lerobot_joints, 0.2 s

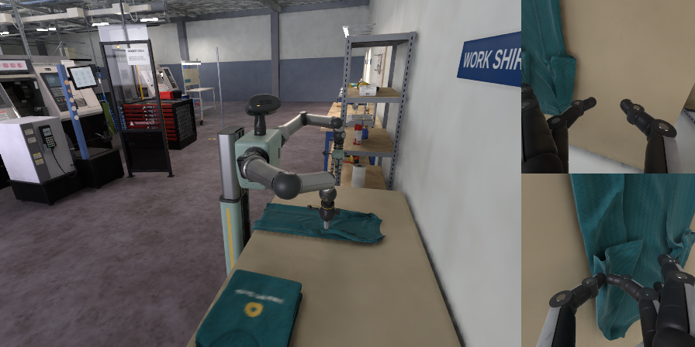R joints 102 55 -113 126 -55 5 71, 427 -146 69, 1 37 -93, 0 93 37, 0, tips 0 -12 142, 23 78 145, 0 4 141, -23 78 145. L joints 126 70 -119 115 -79 24 45, 448 325 175, -1 -26 -96, 2 96 -26, 35, tips 0 27 145, 23 -103 129, 0 -25 147, -23 -100 131. Torso joints 680. Base. Camera 469 -1366 822, -27 89 -36, 96 28 -3
{"right_j1.pos": 102.2, "right_j2.pos": 54.6, "right_j3.pos": -112.6, "right_j4.pos": 125.8, "right_j5.pos": -55.2, "right_j6.pos": 5.2, "right_j7.pos": 70.6, "right_grip.pos": 0, "right_thumb_x.pos": 0.0, "right_thumb_y.pos": -11.8, "right_thumb_z.pos": 142.5, "right_index_x.pos": 23.0, "right_index_y.pos": 78.0, "right_index_z.pos": 145.2, "right_middle_x.pos": 0.0, "right_middle_y.pos": 4.2, "right_middle_z.pos": 141.3, "right_ring_x.pos": -23.0, "right_ring_y.pos": 77.9, "right_ring_z.pos": 145.0, "left_j1.pos": 126.2, "left_j2.pos": 69.5, "left_j3.pos": -118.8, "left_j4.pos": 115.5, "left_j5.pos": -78.9, "left_j6.pos": 24.4, "left_j7.pos": 44.8, "left_grip.pos": 28, "left_thumb_x.pos": 0.0, "left_thumb_y.pos": 27.5, "left_thumb_z.pos": 145.2, "left_index_x.pos": 23.0, "left_index_y.pos": -102.6, "left_index_z.pos": 129.3, "left_middle_x.pos": 0.0, "left_middle_y.pos": -25.3, "left_middle_z.pos": 146.8, "left_ring_x.pos": -23.0, "left_ring_y.pos": -100.2, "left_ring_z.pos": 131.4, "t1.pos": 680.0, "forward.pos": 0.0, "left.pos": 0.0, "turn_left.pos": 0.0}

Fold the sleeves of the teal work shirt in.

{"right_j1.pos": 103.6, "right_j2.pos": 51.1, "right_j3.pos": -110.8, "right_j4.pos": 126.1, "right_j5.pos": -57.5, "right_j6.pos": 4.9, "right_j7.pos": 77.4, "right_grip.pos": 0, "right_thumb_x.pos": 0.0, "right_thumb_y.pos": 13.1, "right_thumb_z.pos": 128.2, "right_index_x.pos": 23.0, "right_index_y.pos": 77.9, "right_index_z.pos": 145.3, "right_middle_x.pos": 0.0, "right_middle_y.pos": -26.8, "right_middle_z.pos": 120.0, "right_ring_x.pos": -23.0, "right_ring_y.pos": 77.6, "right_ring_z.pos": 145.2, "left_j1.pos": 126.1, "left_j2.pos": 69.5, "left_j3.pos": -118.9, "left_j4.pos": 115.4, "left_j5.pos": -78.9, "left_j6.pos": 24.4, "left_j7.pos": 44.8, "left_grip.pos": 28, "left_thumb_x.pos": 0.0, "left_thumb_y.pos": 27.4, "left_thumb_z.pos": 144.6, "left_index_x.pos": 23.0, "left_index_y.pos": -102.3, "left_index_z.pos": 128.5, "left_middle_x.pos": 0.0, "left_middle_y.pos": -24.7, "left_middle_z.pos": 146.1, "left_ring_x.pos": -23.0, "left_ring_y.pos": -104.0, "left_ring_z.pos": 127.5, "t1.pos": 680.1, "forward.pos": 0.1, "left.pos": 0.0, "turn_left.pos": 0.0}
